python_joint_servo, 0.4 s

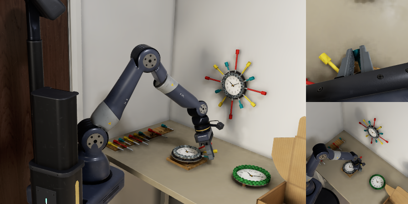R joints 44 41 87 -20 37 53, 401 -399 843, 5 -34 -94, -99 -13 0, 14. Torso joints 432. Camera -1163 -767 1607, 88 37 -31, 40 -92 4
arm.servo_j([0.774, 0.709, 1.524, -0.355, 0.654, 0.918])
arm.gripper.move(0.014)
torso.move(0.432)

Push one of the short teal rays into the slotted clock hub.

arm.servo_j([0.771, 0.707, 1.527, -0.352, 0.660, 0.917])
arm.gripper.move(0.024)
